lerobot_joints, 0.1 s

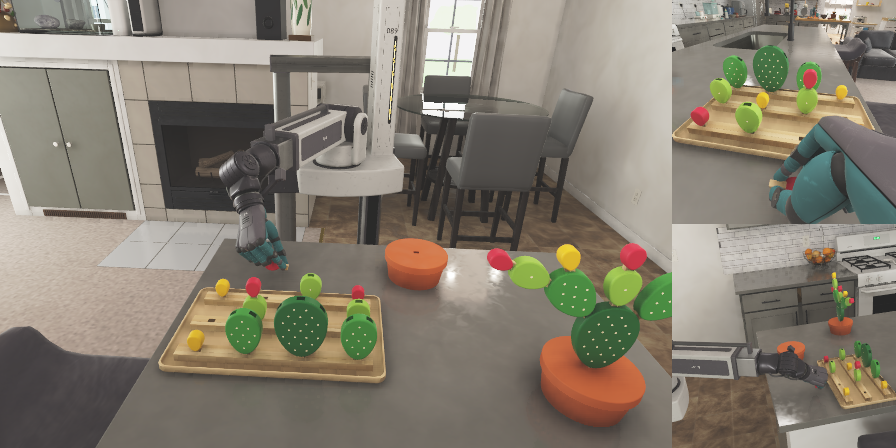R joints 32 89 50 40 -63 -11, 639 -191 42, 14 55 -82, 95 -31 -4, 0, tips 13 36 121, 17 53 120, 7 32 70, -8 29 64, -17 31 57. Torso joints 625. Base. Camera 1416 -187 507, -89 12 -43, 13 99 2
{"j1.pos": 31.6, "j2.pos": 89.3, "j3.pos": 49.8, "j4.pos": 40.2, "j5.pos": -62.6, "j6.pos": -11.2, "grip.pos": 0, "thumb_x.pos": 13.1, "thumb_y.pos": 36.4, "thumb_z.pos": 121.5, "index_x.pos": 17.1, "index_y.pos": 52.9, "index_z.pos": 120.2, "middle_x.pos": 6.8, "middle_y.pos": 32.5, "middle_z.pos": 70.0, "ring_x.pos": -8.0, "ring_y.pos": 28.9, "ring_z.pos": 64.3, "little_x.pos": -17.0, "little_y.pos": 30.9, "little_z.pos": 56.8, "t1.pos": 624.9, "forward.pos": 0.0, "left.pos": 0.0, "turn_left.pos": 0.0}

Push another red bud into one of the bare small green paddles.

{"j1.pos": 31.6, "j2.pos": 89.2, "j3.pos": 49.9, "j4.pos": 39.9, "j5.pos": -62.5, "j6.pos": -11.1, "grip.pos": 0, "thumb_x.pos": 19.7, "thumb_y.pos": 58.0, "thumb_z.pos": 112.1, "index_x.pos": 19.4, "index_y.pos": 39.3, "index_z.pos": 114.7, "middle_x.pos": 6.8, "middle_y.pos": 32.4, "middle_z.pos": 69.9, "ring_x.pos": -8.2, "ring_y.pos": 29.4, "ring_z.pos": 62.4, "little_x.pos": -16.5, "little_y.pos": 31.0, "little_z.pos": 58.1, "t1.pos": 624.9, "forward.pos": 0.0, "left.pos": -0.1, "turn_left.pos": 0.0}
